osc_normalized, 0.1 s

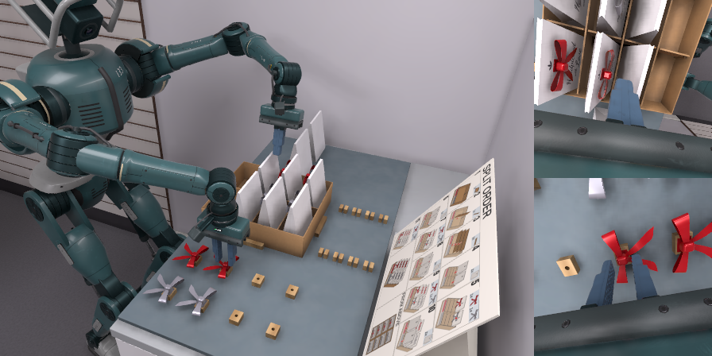R 602 -136 59, 0 0 -100, -99 -14 0, 24. L 562 181 185, 3 -26 -97, -99 -13 0, 0. Base. Camera 1053 -726 778, -42 72 -55, 86 51 1

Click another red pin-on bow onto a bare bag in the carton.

[0.001, 0.000, -0.028, 0.000, 0.000, 0.000, 0.56, 0.000, 0.000, 0.000, 0.000, 0.000, 0.000, 1.00, 0.000, 0.000, 0.000]
